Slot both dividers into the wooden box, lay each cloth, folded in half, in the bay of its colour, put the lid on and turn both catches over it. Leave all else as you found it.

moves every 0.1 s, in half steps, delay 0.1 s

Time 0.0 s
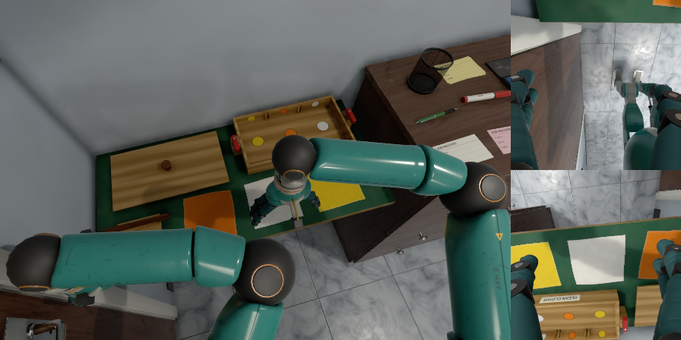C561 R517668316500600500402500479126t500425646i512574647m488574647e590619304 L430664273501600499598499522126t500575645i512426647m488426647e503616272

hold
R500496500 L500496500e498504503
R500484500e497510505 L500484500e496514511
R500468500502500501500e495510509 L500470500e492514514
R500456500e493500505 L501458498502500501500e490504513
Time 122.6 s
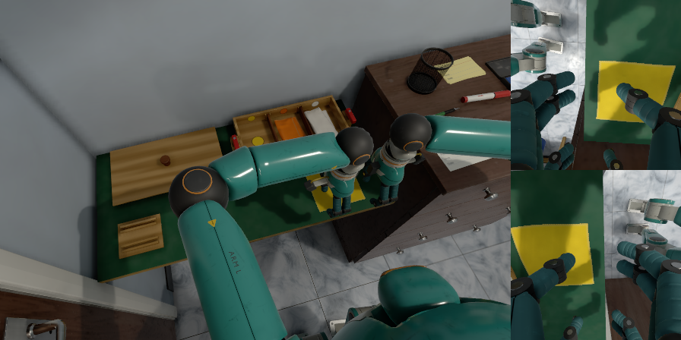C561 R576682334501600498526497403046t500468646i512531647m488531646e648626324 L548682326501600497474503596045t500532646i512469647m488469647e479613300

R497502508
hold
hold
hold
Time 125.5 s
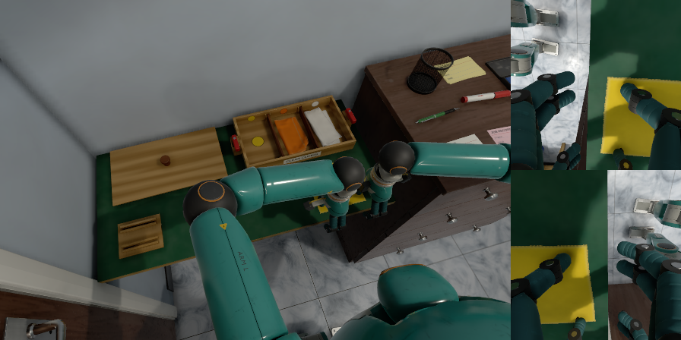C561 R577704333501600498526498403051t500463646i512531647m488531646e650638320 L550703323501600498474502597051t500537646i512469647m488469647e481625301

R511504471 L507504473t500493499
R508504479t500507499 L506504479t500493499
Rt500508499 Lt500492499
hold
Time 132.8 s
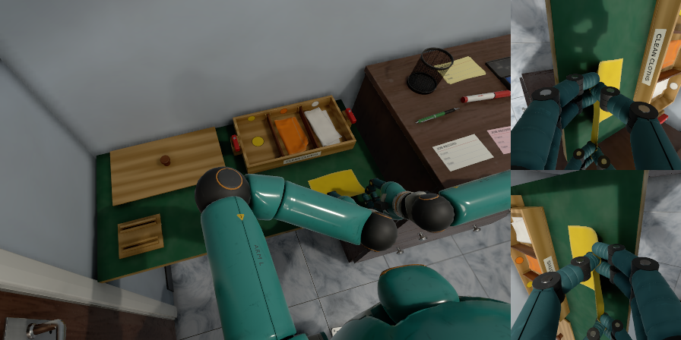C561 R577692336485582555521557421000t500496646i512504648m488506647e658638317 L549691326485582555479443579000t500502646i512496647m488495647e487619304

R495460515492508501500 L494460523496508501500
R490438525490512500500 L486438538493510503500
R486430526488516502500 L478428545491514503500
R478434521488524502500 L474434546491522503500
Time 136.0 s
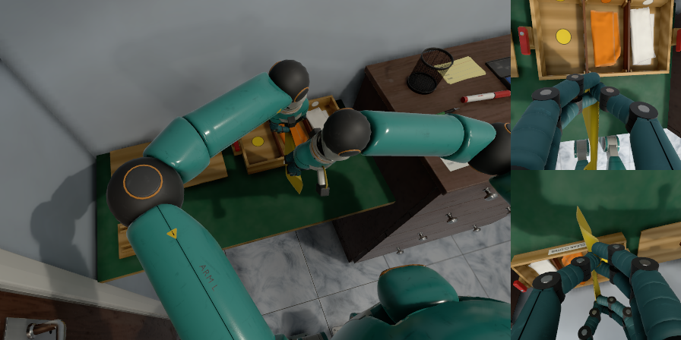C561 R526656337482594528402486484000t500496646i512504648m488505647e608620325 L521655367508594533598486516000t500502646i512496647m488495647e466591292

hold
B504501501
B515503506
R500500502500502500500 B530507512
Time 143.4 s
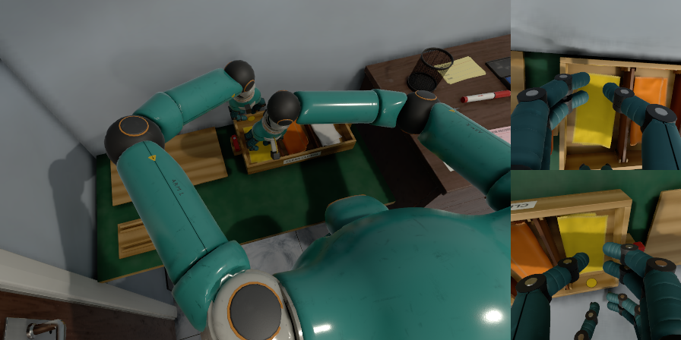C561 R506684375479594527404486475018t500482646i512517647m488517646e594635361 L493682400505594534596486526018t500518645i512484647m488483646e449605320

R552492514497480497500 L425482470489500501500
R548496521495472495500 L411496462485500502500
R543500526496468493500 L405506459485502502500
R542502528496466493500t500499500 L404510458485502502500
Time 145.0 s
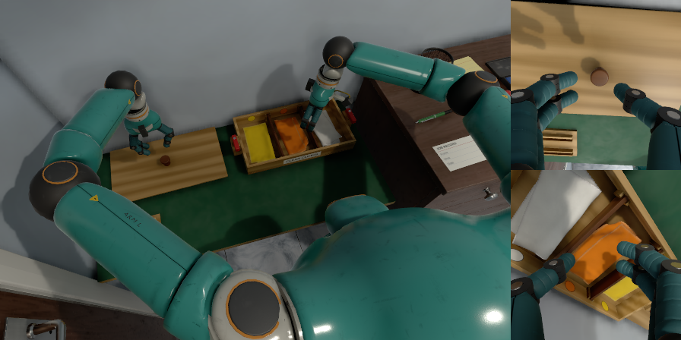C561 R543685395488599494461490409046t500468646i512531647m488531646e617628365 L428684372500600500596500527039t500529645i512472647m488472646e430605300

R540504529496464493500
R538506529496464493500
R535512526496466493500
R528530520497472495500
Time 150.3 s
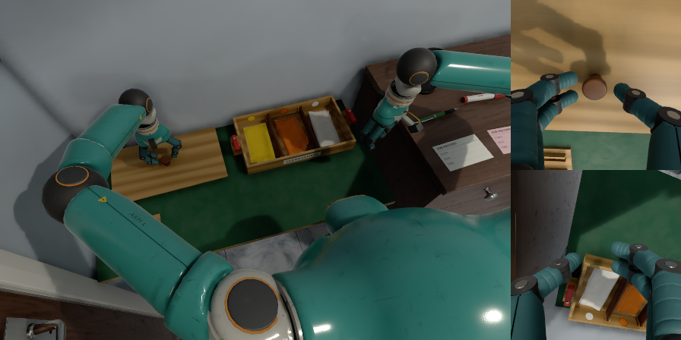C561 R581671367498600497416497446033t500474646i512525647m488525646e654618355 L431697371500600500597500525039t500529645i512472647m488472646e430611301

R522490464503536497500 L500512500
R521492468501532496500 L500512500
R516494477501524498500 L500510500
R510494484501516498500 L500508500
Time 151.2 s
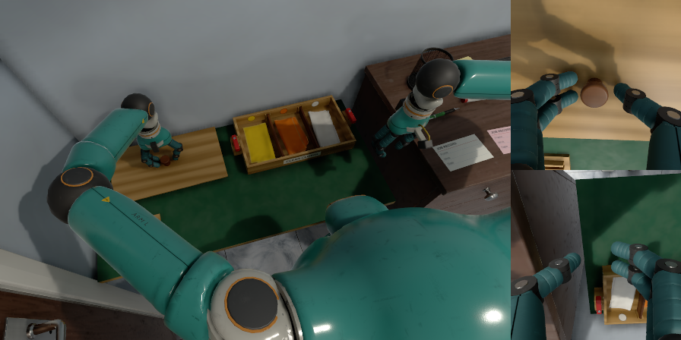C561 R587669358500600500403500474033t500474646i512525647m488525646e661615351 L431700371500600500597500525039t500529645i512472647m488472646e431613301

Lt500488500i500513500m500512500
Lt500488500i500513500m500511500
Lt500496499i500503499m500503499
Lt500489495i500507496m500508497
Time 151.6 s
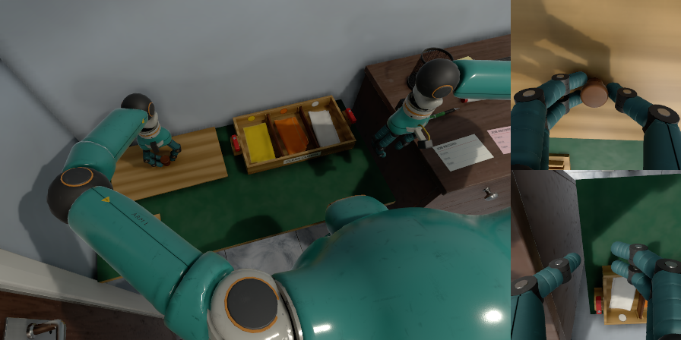C561 R587669358500600500403500474033t500474646i512525647m488525646e661615351 L431700371500600500597500525019t500519646i512484647m488481647e431613301

Lt500480491i500513494m500515494
Lt500476488i500517492m500519492
Li500515494m500520492
Lt500479489i500513495m500523491
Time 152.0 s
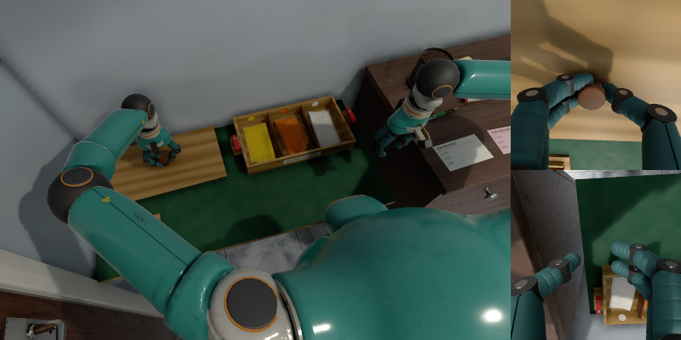C561 R586669358500600500403500474033t500474646i512525647m488525646e661615351 L431700371500600500597500525010t500513643i512490644m488482645e431613301

hold
hold
hold
hold
hold
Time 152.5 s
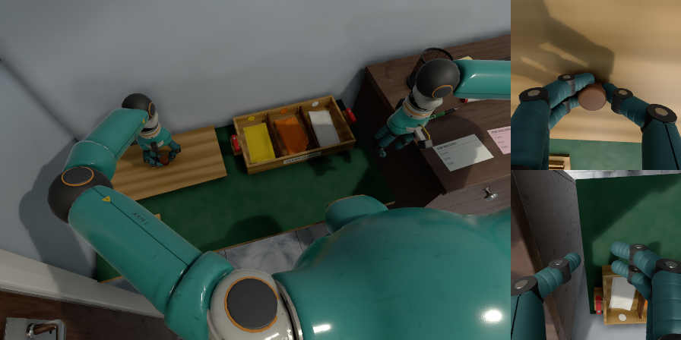C561 R587669358500600500403500474033t500474646i512525647m488525646e661615351 L431700371500600500597500525010t500514643i512490644m488483645e431613302

L502496501
Lt500480491i500510496m500521492
L500498500
hold
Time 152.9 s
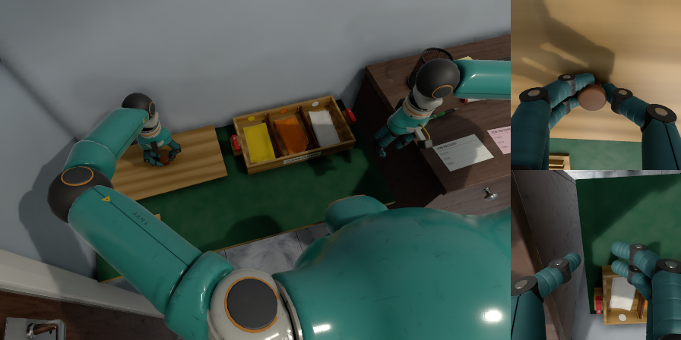C561 R587669358500600500403500474033t500474646i512525647m488525646e661615351 L431700371500600500597500525010t500513644i512490644m488483645e431613302

L500496500t500482491i500510496m500520492
L500482500t500483492i500509496m500519493
L500466500t500484492i500508496
L500454500500500500500t500485493i500507497m500518493
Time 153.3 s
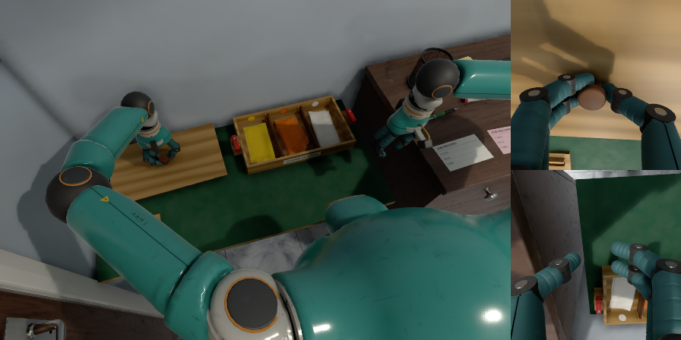C561 R586669358500600500403500474033t500474646i512525647m488525646e661615351 L431697371500600500597500525010t500513644i512490644m488483646e430611301

L501444498499500502500t500486493e497464495
L502432499498498506500t500486494m500517494
L506422502498498506500t500487494i500506498
L518418503498500508500
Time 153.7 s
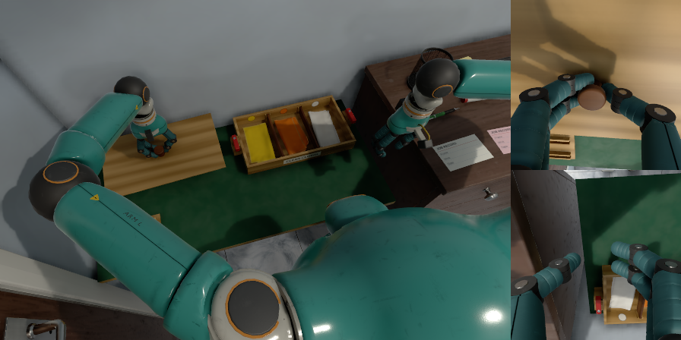C561 R587669358500600500403500474033t500474646i512525647m488525646e661615351 L431683371497600499597503526010t500513644i512490645m488483646e430603299

L537420508498500508500
L566446515t500488495i500506498
L591478522i500505498m500516494
L602496527t500489495
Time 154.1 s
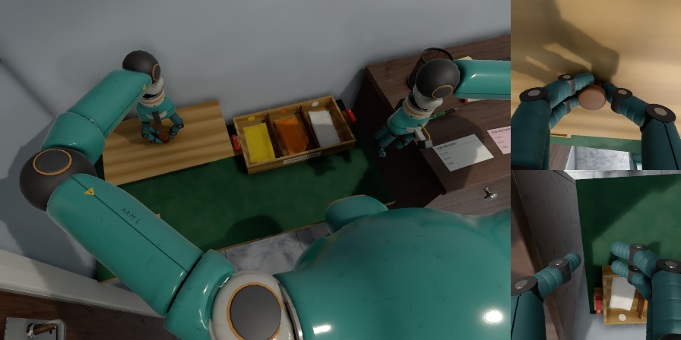C561 R587669358500600500403500474033t500474646i512525647m488525646e661615351 L441672373493600499596507526010t500514644i512490645m488483646e432598301

L601498527i500504498m500515494
R500500500 L602500523t500489495e540496546
L602500523e544496547
L601498525t500490496e548498546
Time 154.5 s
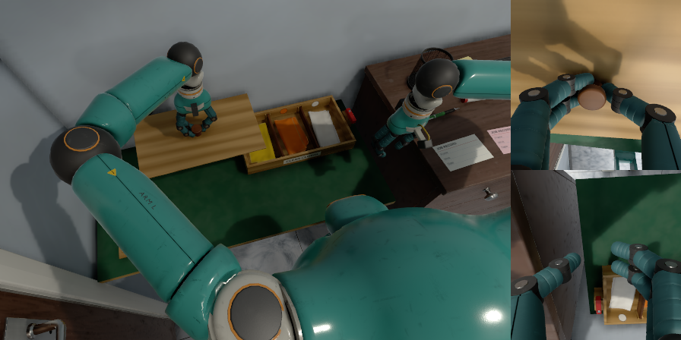C561 R586669358500600500403500474033t500474646i512525647m488525646e661615351 L466672379493600498596507526010t500514644i512490645m488483646e441597313

L601500525e552502547
L601498525e556502546
L602500523e559506544
L602498523e563504542
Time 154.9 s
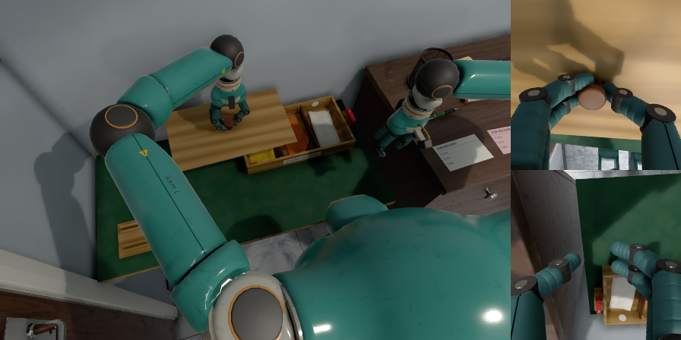C561 R587669358500600500403500474033t500474646i512525647m488525646e661615351 L485672383493600498596507526011t500514644i512490645m488483646e450598320

L602498523e570504541
L599498524e575506538
L599500524t500488495i500505498m500517493e578508535
L591500522
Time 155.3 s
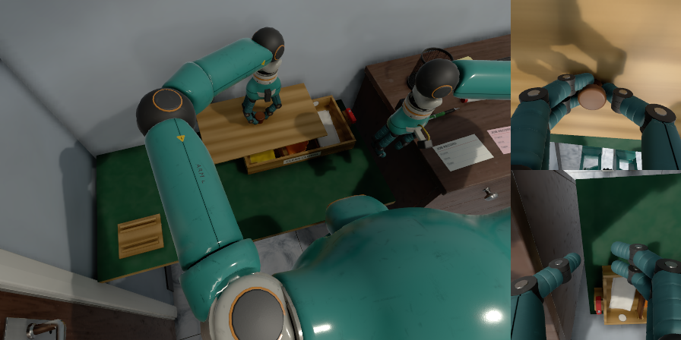C561 R587669358500600500403500474033t500474646i512525647m488525646e661615351 L507672388493600498596507526011t500514644i512490645m488483646e465599329

L582504520
L568504518
L556504515
L541504511
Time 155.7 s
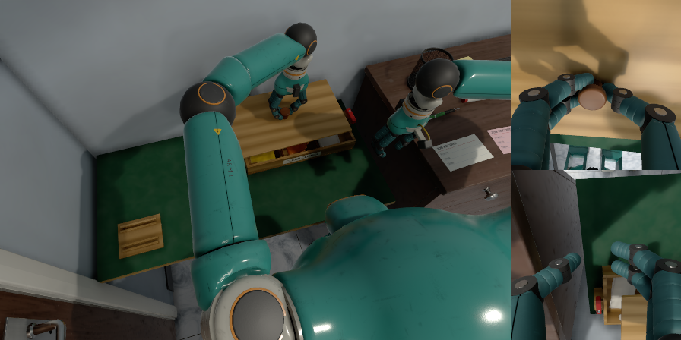C561 R587669358500600500403500474033t500474646i512525647m488525646e661615351 L524674393493600498596507526011t500514644i512490645m488483646e481602335

L530502506
L515500504
hold
hold
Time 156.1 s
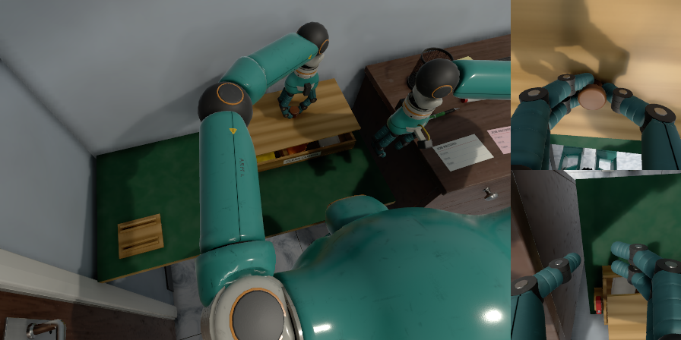C561 R587669358500600500403500474033t500474646i512525647m488525646e661615351 L529674394493600498596507526011t500514644i512490645m488483646e488604336

hold
hold
Li500504499
L498500499
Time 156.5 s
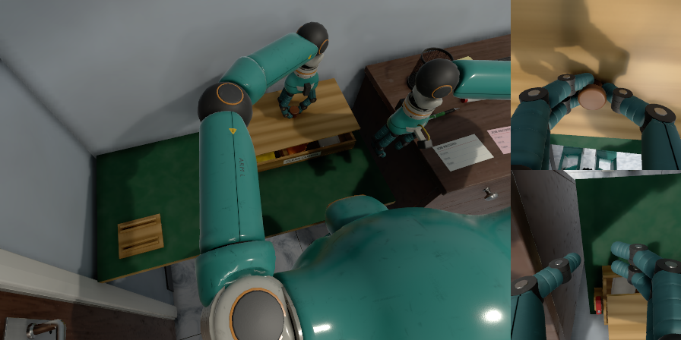C561 R587669358500600500403500474033t500474646i512525647m488525646e661615351 L529675394493600498596507526011t500514644i512490645m488483646e488604336

hold
hold
hold
L503512503497502497500
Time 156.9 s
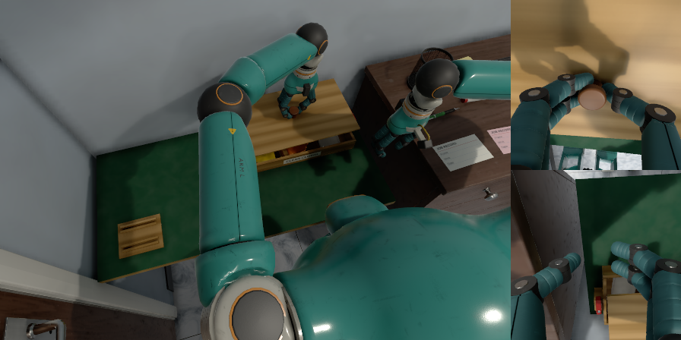C561 R587669358500600500403500474033t500474646i512525647m488525646e661615351 L529675394493600498596507526011t500514644i512489645m488483646e488604336

L505526505493504496500t500489496
L505536505491504496500
L505534505491504494500
L503530503t500489496i500503499
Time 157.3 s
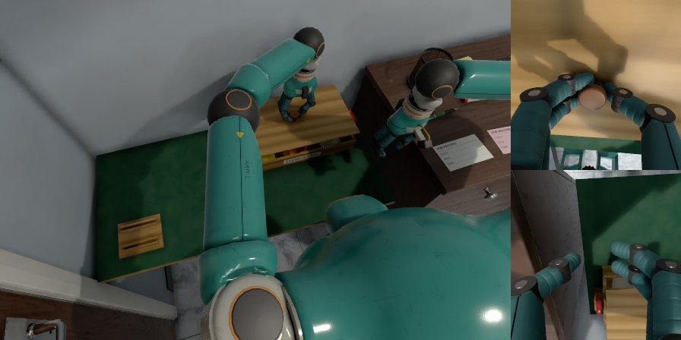C561 R587669358500600500403500474033t500474646i512525647m488525646e661615351 L530682395497600492597505523011t500514645i512490645m488483646e493610337

L502528501t500490496m500515494
L500524500i500502499m500514494
L500520500t500491497m500514495
L500512500
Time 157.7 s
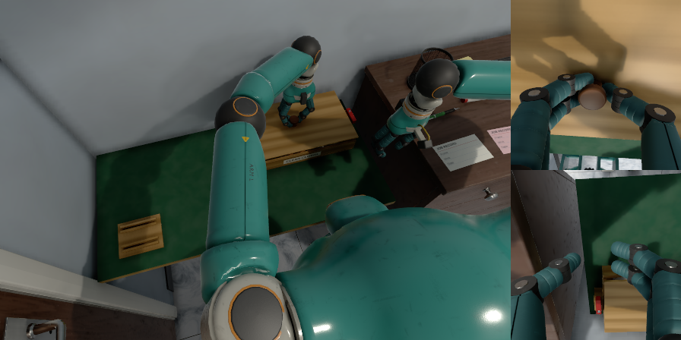C561 R587669358500600500403500474033t500474646i512525647m488525646e661615351 L530687395498600492597504522011t500514645i512489645m488483646e494613337

Lm500515494
Li500501500
Lt500492497m500513495
Lm500512495
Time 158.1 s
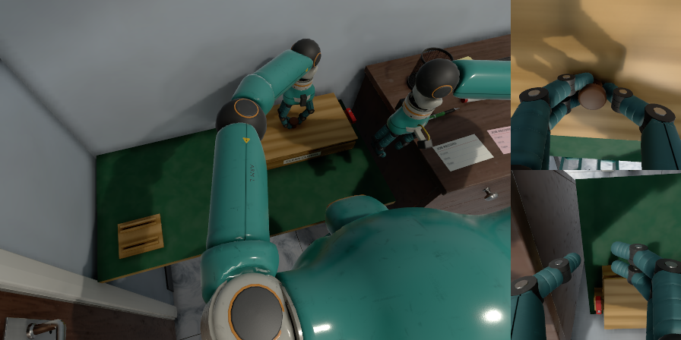C561 R587669358500600500403500474033t500474646i512525647m488525646e661615351 L530688395498600492597504522011t500515645i512489645m488483646e494614337

L499502502t500493497
L499506502501498498500i500501500
L499508502t500494498m500511496
L498508501m500512496
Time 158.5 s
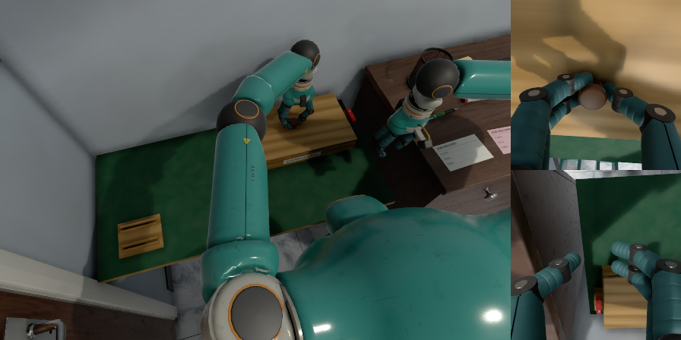C561 R587669358500600500403500474033t500474646i512525647m488525646e661615351 L530690395499600492597503523012t500515645i512488646m488483646e494615337

L500508500
L500508500
Li500501500m500510496
Lt500494498
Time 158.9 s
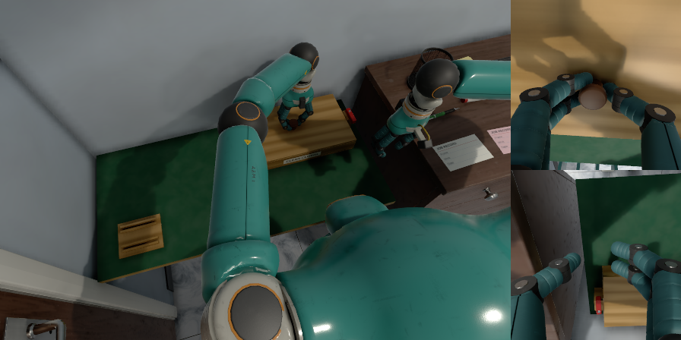C561 R587669358500600500403500474033t500474646i512525647m488525646e661615351 L530691396499600492597503523012t500515645i512488646m488483646e495616337

Li500500499
Lt500495498m500509497
L501502498t500496499i500500499m500507498
Lt500499499i500500501m500502499
Lt500501500i500500501m500499500
Lt500502500i500498500m500498500
Lt500504501i500497500m500497500
Lt500505501i500495500m500496500
Lt500510501i500489500m500493500
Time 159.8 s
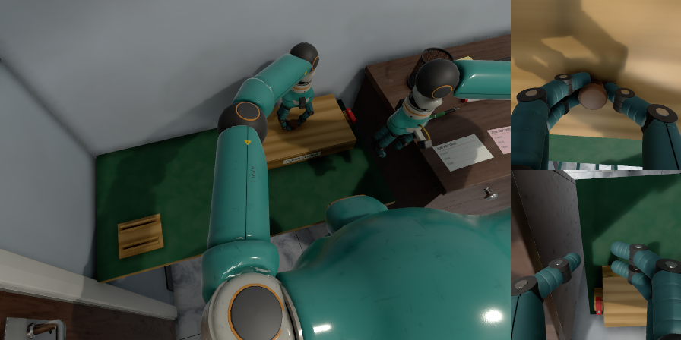C561 R587669358500600500403500474033t500474646i512525647m488525646e661615351 L530691395499600492597503523018t500517645i512485646m488479647e495616337

L500502500t500512501i500491500m500496500
Lt500512501
Lt500510501
hold
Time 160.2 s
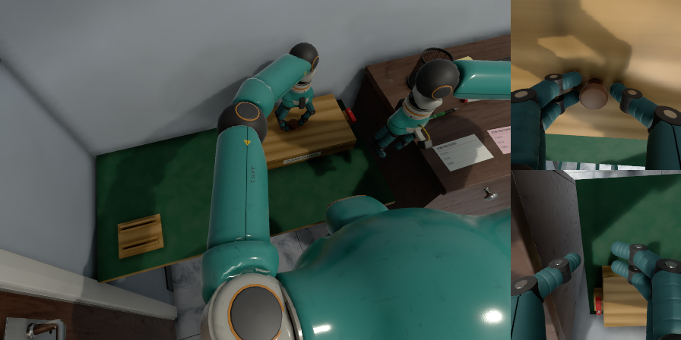C561 R587669358500600500403500474033t500474646i512525647m488525646e661615351 L530691395499600492597503523032t500525645i512476646m488475647e495616337

hold
hold
R496504514 L500488500506498500500t500505501i500498500m500499500
R492508531 L498472499513496499500t500505501
R486510544e482502512 L486454496513496499500t500499500
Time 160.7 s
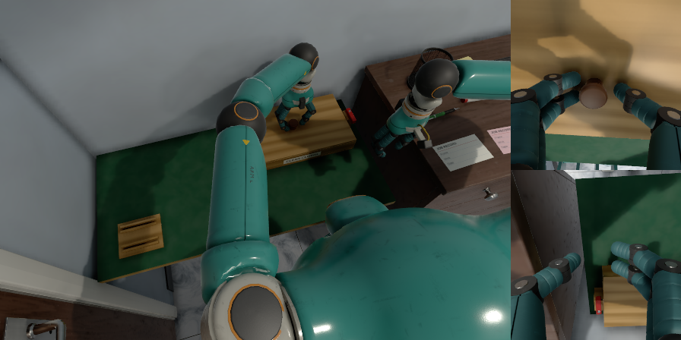C561 R586669359500600500403500474033t500474646i512525647m488525646e661615351 L530691395499600493597502524038t500530646i512475646m488475647e493615337

R483514556 L470448490509498498500t500496500m500499500
R481518565 L443456481
R479522573 L418472474t500497500
R476522576 L404488471
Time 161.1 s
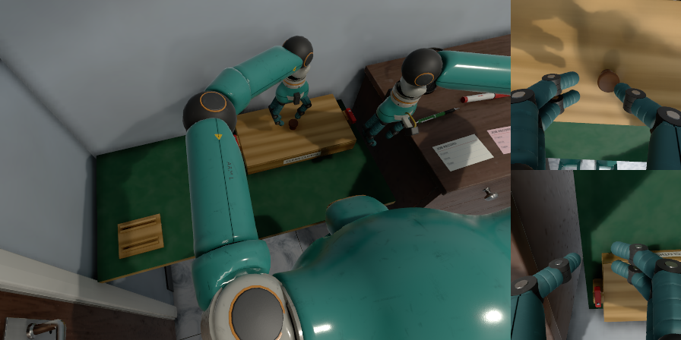C561 R583672371500600499403500474033t500474646i512525647m488525646e656617354 L523681393500600501597500526037t500529646i512474646m488474647e479607335

R476522576 L401500468
R478520575 L401504466
R481520573 L403504466
R481518563 L411502470
